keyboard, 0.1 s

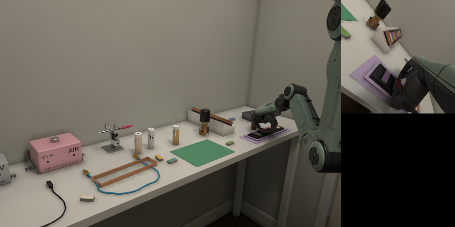R 453 474 1261, 13 96 23, -62 -10 78, 19, tips 22 30 129, 23 81 131, 8 54 76, -14 52 68. Base. Camera 1280, 1 31 95, 100 -3 0

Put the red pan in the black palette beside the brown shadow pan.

> f1 x15
